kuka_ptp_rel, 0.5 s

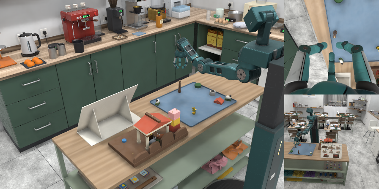R joints 9 70 47 -24 -76 -151, 729 -157 233, 9 -8 -99, -75 65 -12, 29, tips 0 -23 152, 20 11 152, -20 12 152. Torso joints 631. Base. Camera -636 1324 1111, 68 -54 -49, -64 -77 -4

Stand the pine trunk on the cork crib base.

PTP_REL {A1 -0.03, A2 -0.01, A3 0.16, A4 -0.01, A5 -0.16, A6 -0.04}
SET_torso({t1 -43.5})
